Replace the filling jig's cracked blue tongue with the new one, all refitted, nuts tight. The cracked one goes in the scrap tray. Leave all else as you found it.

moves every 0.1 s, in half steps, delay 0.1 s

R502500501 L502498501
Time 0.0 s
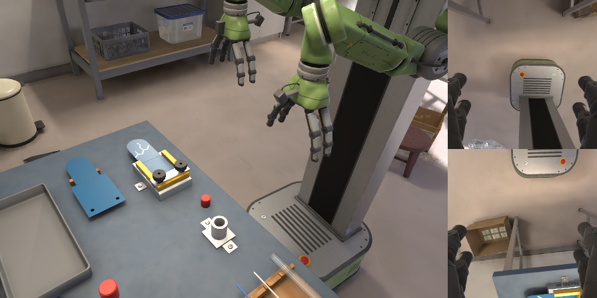C539 R511597467500600500555500416126t518426647i518574647m482574647r482426647e565562514 L548607405500600500445500584126t518574647i518426647m482426647r482574647e618565430

R503500492 L504498495500498500500
R505498479500502500500 L509500487500494500500
R511498461500504500500 L519500474500488500500
R519500442500506500500 L528500464500482500500
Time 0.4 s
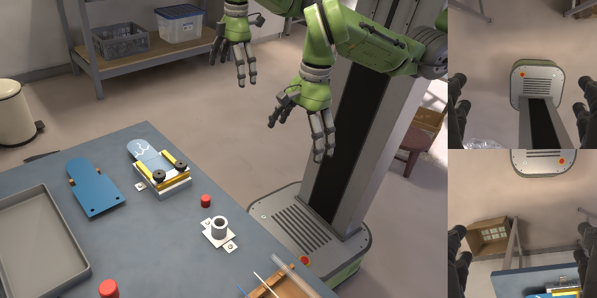C539 R512597464500600500554500416126t518426647i518574647m482574647r482426647e564562513 L549607403500600500443500582126t518574647i518426647m482426647r482574647e618565430

R526500430499506502500 L535500458500478500500
R530498428499508502500 L536500457500478500500e508508506
R529498439 L531498463500482500500e504510505
R524498456498504499500 L526498474498486499500e502506504
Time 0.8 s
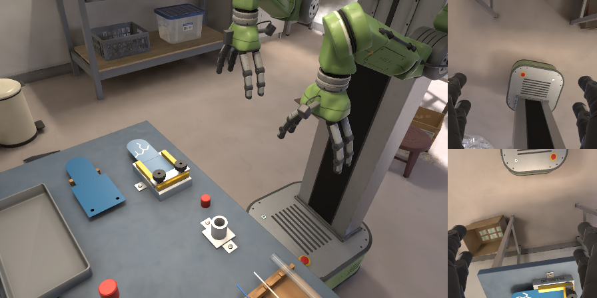C539 R517597449499600501549501413126t518426647i518574647m482574647r482426647e560563508 L556607394500600501431499572126t518574647i518426647m482426647r482574647e620565431

R515498476 L517498487498492499500
R506498492 L507500497
hold
hold
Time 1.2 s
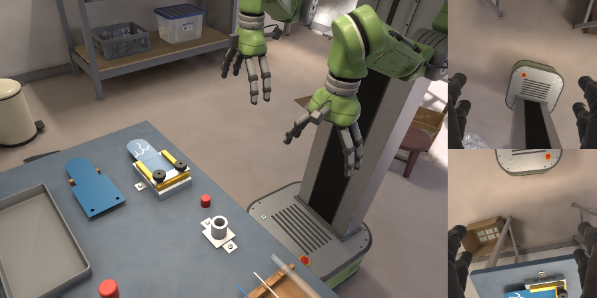C539 R519597445500600500548500413126t518426647i518574647m482574647r482426647e558562505 L559607391500600500428500569126t518574647i518426647m482426647r482574647e620566432

hold
hold
hold
R502498501
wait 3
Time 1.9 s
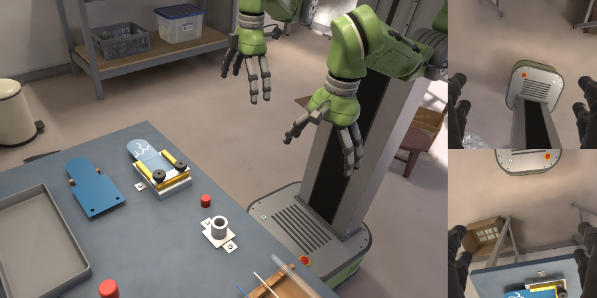C539 R519597445500600500548500413126t518426647i518574647m482574647r482426647e558563505 L559607391500600500428500569126t518574647i518426647m482426647r482574647e620566432

B503500502
B510498506
B521496511
R496502499 B532495517
B542494523
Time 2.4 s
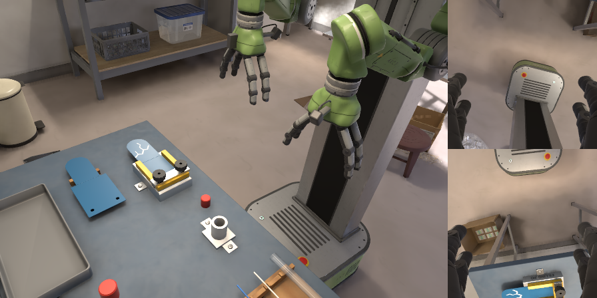C539 R516596441499600500550500414126t518426647i518574647m482574647r482426647e550563500 L557607388499600500426500567126t518574647i518426647m482426647r482574647e615566429

B549493527
B554492530
B557492531
B559492533
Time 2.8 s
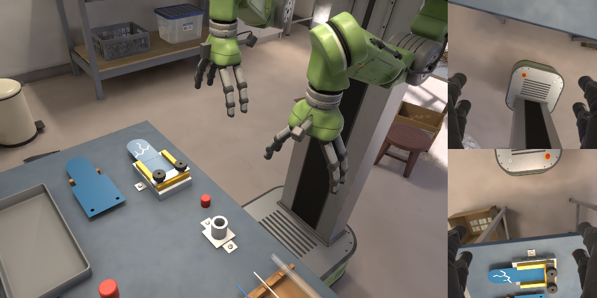C539 R501597426500600500556500417126t518426647i518574647m482574647r482426647e535563490 L545607377500600500422500562126t518574647i518426647m482426647r482574647e603566423

B558492532
B556492531
B552492529
B546493526
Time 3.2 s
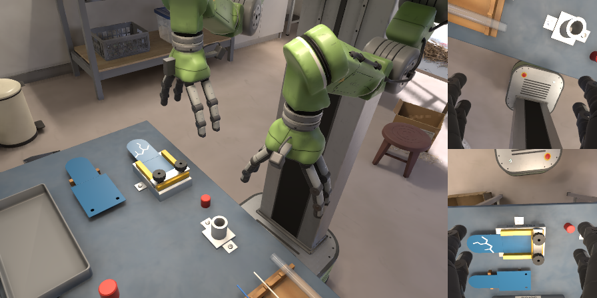C539 R484597406500600500564500423126t518426647i518574647m482574647r482426647e512563472 L533607360500600500416500554126t518574647i518426647m482426647r482574647e586566412

B538494521
B528496515
B518497510
hold
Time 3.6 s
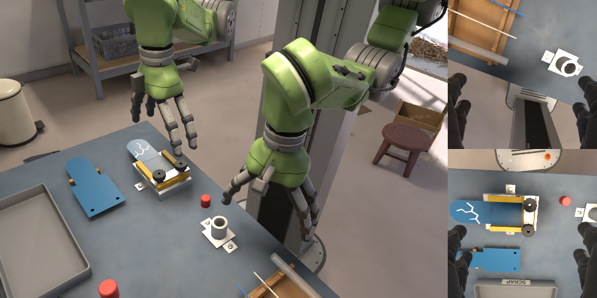C539 R474597390500600500569500427126t518426647i518574647m482574647r482426647e498562459 L525607348500600500413500549126t518574647i518426647m482426647r482574647e576566404

hold
hold
hold
hold
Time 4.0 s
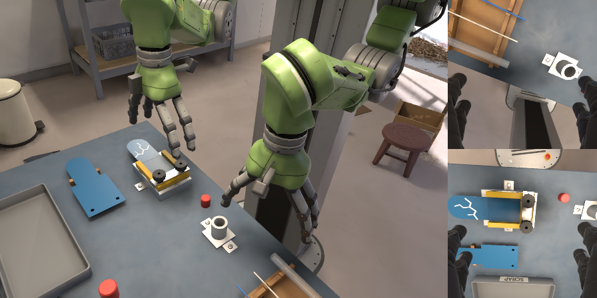C539 R474597390500600500569500428126t518426647i518574647m482574647r482426647e496563458 L526607348500600500412500548126t518574647i518426647m482426647r482574647e575566403

hold
hold
hold
hold
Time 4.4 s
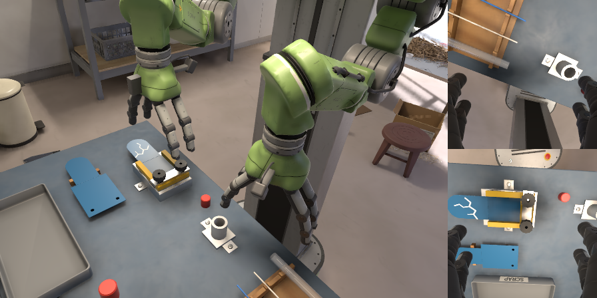C539 R473597389500600500569500428126t518426647i518574647m482574647r482426647e496563457 L525607347500600500412500548126t518574647i518426647m482426647r482574647e575566402

hold
R506508505500526500500t500505500i500495500m500495500r500505500
R509518504500554500500t500511500i500489500m500489500r500511500
R513526507500580500500t500511500i500489500m500489500r500511500
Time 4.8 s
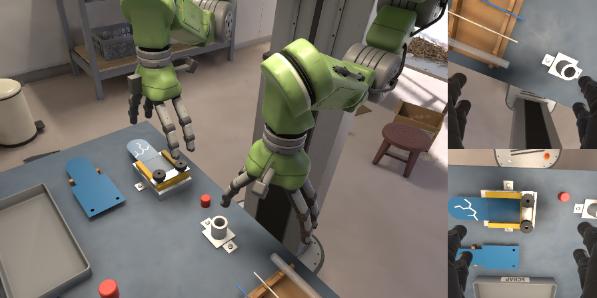C539 R474598390500600500564500423126t518428647i518572647m482572647r482428647e496563458 L525607348500600500412500548126t518574647i518426647m482426647r482574647e575566402

R516530509500598500500t500509499i500489499m500489499r500511499
R517534510500606500500t500506500i500489500m500489500r500511500e506526516
R519534511497608500500t500505500i500489500m500489500r500511500e506522519 Le500500500
R519534511497608500500t500506500i500488500m500488500r500512500
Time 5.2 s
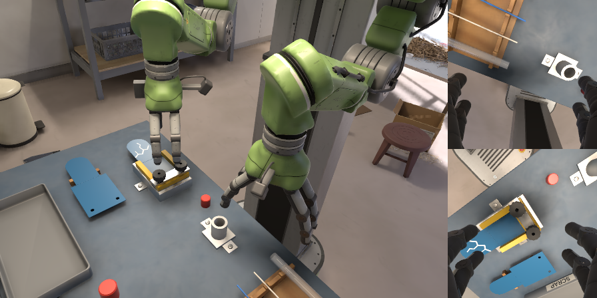C539 R477604391500600500503500400100t518441647i518557647m482557647r482443647e497569460 L525607347500600500412500548126t518574647i518426647m482426647r482574647e575566402

R517534510500608500500t500507500i500489500m500489500r500511500e506516519
R517534507500608500500t500508500i500489500m500489500r500511500e506514516 Le500494500
R517534510500604500500t500508500i500488500m500488500r500512500
R516528509498586499500t500509500i500488500m500488500r500512500
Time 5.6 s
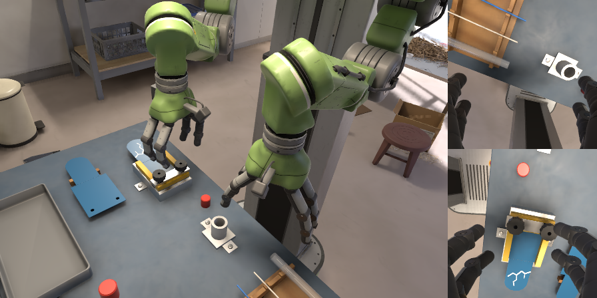C539 R481612393500600500432500427078t518449647i518543647m482543647r482457647e498573464 L525607347500600500412500548126t518574647i518426647m482426647r482574647e575566402

R511518505498564499500t500509500i500488500m500488500r500512500
R505510504500536500500t500509500i500495500m500495500r500505500
Rt500511500i500495500m500495500r500506500
Rt500512500i500496500m500496500
